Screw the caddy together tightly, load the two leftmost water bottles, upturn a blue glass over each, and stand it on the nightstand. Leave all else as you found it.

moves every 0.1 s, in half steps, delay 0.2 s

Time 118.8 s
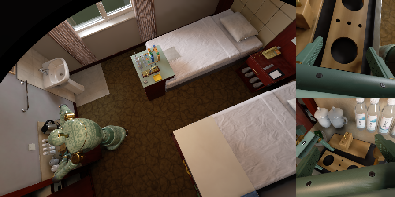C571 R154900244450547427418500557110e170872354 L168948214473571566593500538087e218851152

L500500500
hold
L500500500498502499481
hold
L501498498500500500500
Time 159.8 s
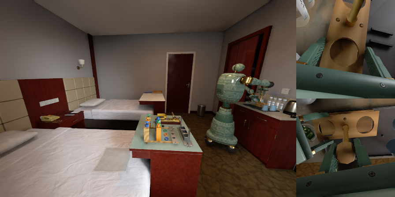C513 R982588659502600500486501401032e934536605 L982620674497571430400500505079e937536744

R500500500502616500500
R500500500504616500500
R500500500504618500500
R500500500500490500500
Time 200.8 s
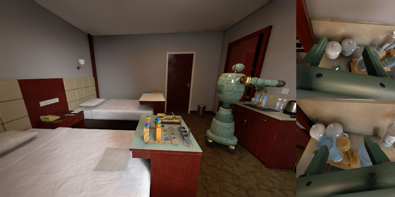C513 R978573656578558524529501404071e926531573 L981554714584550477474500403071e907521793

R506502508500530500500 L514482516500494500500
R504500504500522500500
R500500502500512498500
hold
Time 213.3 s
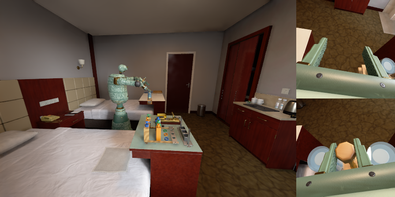C513 R510570672581558512514501401032e462531594 L506549730586550488486500401071e422518799

B498500497
B497499490
B494498479
B490496466
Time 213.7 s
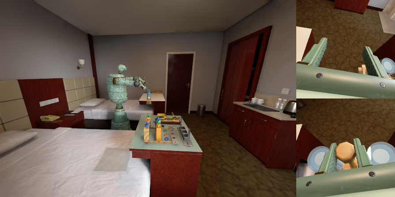C513 R508570671581558512514501401032e459531593 L504550730586550488486500401071e422518799

B487495455
B484494446
B481493437
B479493430
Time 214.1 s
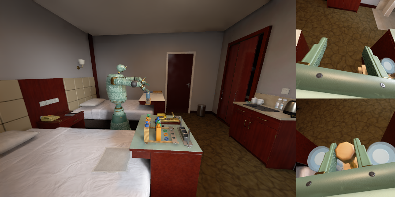C513 R503570654581558503503501400032e444531580 L505550713584550479475500403071e432518789

B477492423
B476492421
B475492418
B475492418
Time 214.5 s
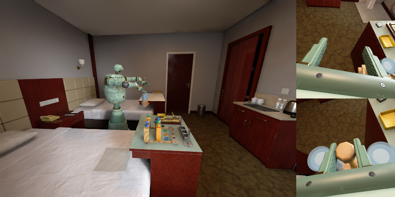C513 R488570624580558486483501402032e413531563 L502550681578550462456500410071e446518770

B476492420
B477492422
B479493428
B480493435
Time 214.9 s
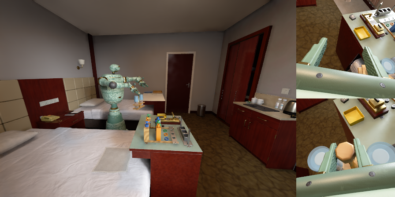C513 R463570595575558468460501408032e377531553 L490550647567550445436500423071e457518747

B483494444
B486495452
B489496463
B492497475
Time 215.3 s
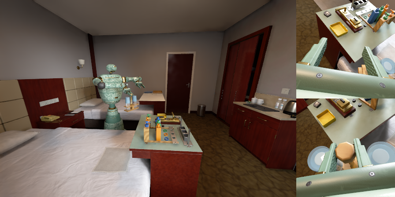C513 R440570576568558455444501417032e350531551 L476549623556550434423501436071e461518728

B496498487
B499499493
B499497489
B497493478
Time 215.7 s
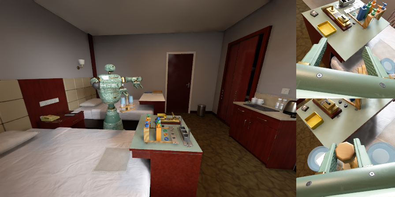C513 R431570571565558451439501421032e341531551 L470549615552550430419501441071e462518722

B495489465
B494487453
B493484443
B491481436
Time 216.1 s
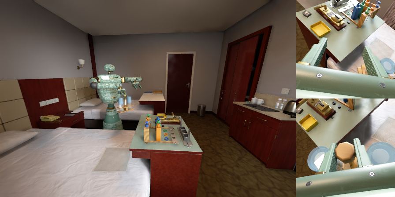C513 R420570563561558446433501426032e326531549 L462550604546550427415500447071e462518709

B490479429
B489478423
B489477418
B489477419
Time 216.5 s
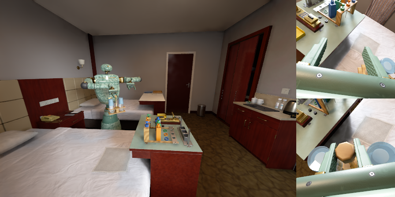C513 R390570545550558435420501440032e293531550 L439550577531550419407500464071e458518680

B489477420
B488477421
B489478424
B490480430
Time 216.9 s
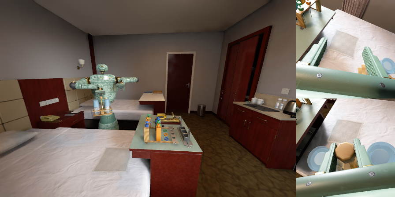C513 R349570532533558426408501460032e256531560 L404550552511550414401500487071e447518647

B492482437
B493484446
B494487456
R502492504 B495490466
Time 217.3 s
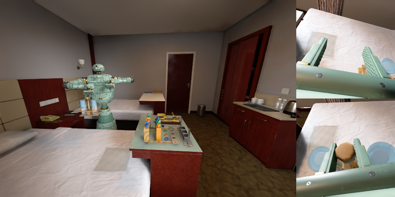C513 R312570529518558420402501479032e229531573 L371550538495550414400501507071e432518624

B497494478
B499497490
B501498493
B502495486
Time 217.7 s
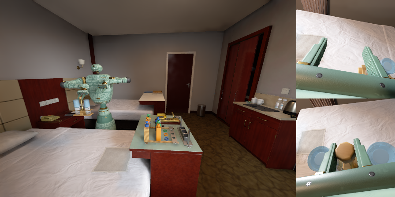C513 R296570531511558419401501487032e219531580 L355549534487550414401501515071e426518616

B503491473
B505488460
B506485449
B507482440
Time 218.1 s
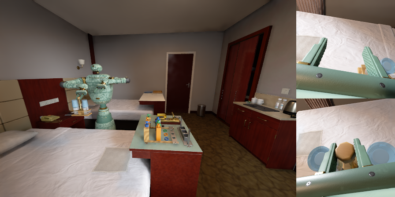C513 R287570530507558419400501493032e210531584 L346550530482550415402500521071e419518606

B507479432
B508477426
B508475422
B508474418
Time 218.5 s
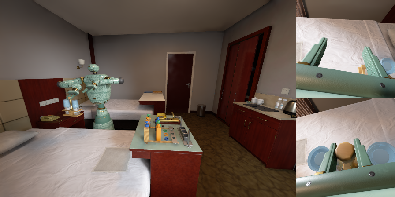C513 R254570531492558419401501511032e188531600 L312550521467550420407500538071e396518582

B508475418
B509476419
B508476423
B508477428
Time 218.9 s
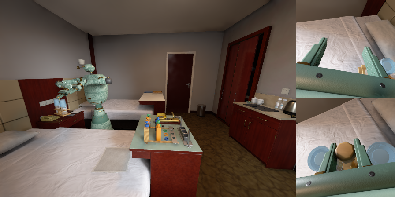C513 R212570542473558423406501533032e164531625 L266550519450550429419501558071e362518558

B507480435
B506483444
B505485452
B505489463
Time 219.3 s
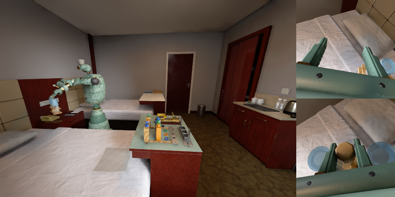C513 R179570560458558430414501552032e149531649 L227550526437550441432501573071e331518545

B503493475
B502496487
B501498493
B504498488
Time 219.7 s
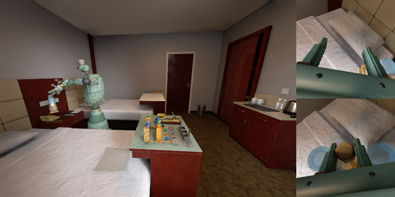C513 R165570570452558434420501560032e144531659 L210550532431550447440501580071e318518542

B507497476
B511495463
B514494453
B517492443
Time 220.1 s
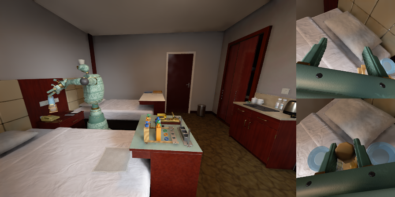C513 R159570574449558437423501564032e141531666 L202550533428550451444500583071e307518537

B519491435
B520490429
B521489423
B522488420
